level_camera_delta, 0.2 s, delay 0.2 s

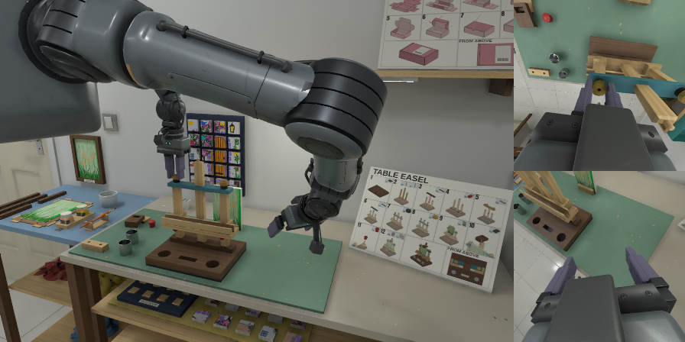R 87 401 818, -28 68 68, 92 0 39, 94. L -259 330 1055, 0 100 0, 92 0 -40, 27. Base. Camera 605, 0 29 96, 100 0 0

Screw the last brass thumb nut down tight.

R500500500 L499499501500498500513 B500500500
